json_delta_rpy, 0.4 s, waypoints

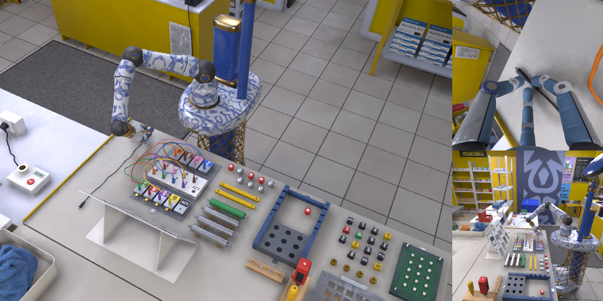R 353 -159 864, -65 0 -76, 76 1 -65, 14, tips 0 -15 147, 13 8 147, -13 8 147. Base. Camera 1518 870 2382, -62 -31 -72, -49 87 4

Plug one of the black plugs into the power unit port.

{"arm": {"position": {"x": -1.6, "y": 0.1, "z": -9.3}, "rotation": {"roll": 0.0, "pitch": -0.1, "yaw": 0.0}, "index": {"index_x": 0.4, "index_y": -0.2, "index_z": -0.2}, "middle": {"middle_x": -0.3, "middle_y": -0.1, "middle_z": -0.1}}}
